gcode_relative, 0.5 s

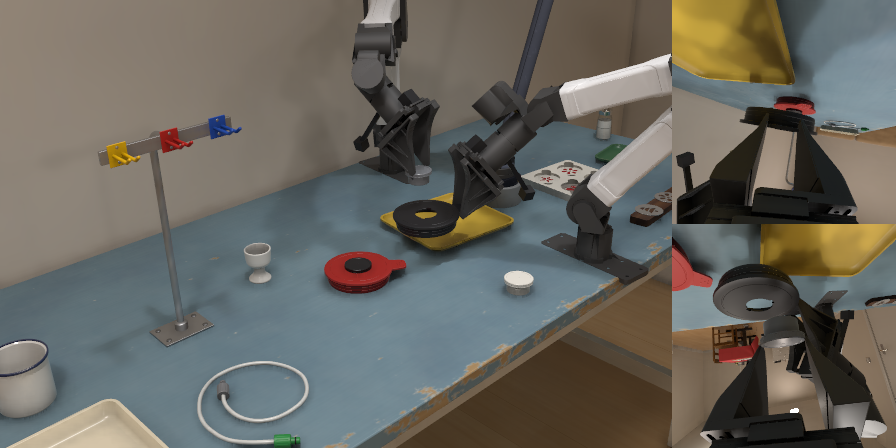R 279 50 967, -23 70 -67, -95 -31 1, 49. L 231 122 887, 71 -30 -63, 38 93 -2, 36. Camera 1161 1078 1489, -50 -75 -43, -82 58 -5

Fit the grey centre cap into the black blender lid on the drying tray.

T1 G91 G1 X-41.0 Y-19.3 Z-1.1 A3.3 B3.7 C6.5 S38.6
T2 G91 G1 X-38.7 Y-40.1 Z0.0 A0.6 B1.3 C-14.7 S25.9
